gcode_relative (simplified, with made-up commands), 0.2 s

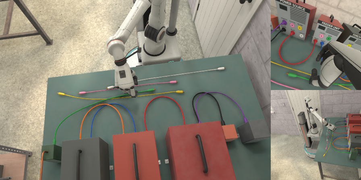R 473 -181 921, 7 28 -96, 99 -14 3, 19, tips 24 38 155, 24 95 156, 9 62 105, -14 57 94, -31 55 84. Base. Camera 963 -173 2021, -40 -1 -92, 13 99 -7

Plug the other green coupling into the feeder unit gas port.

G91 G1 X-12.9 Y26.8 Z-28.4 A4.1 B0.0 C5.5 S18.9
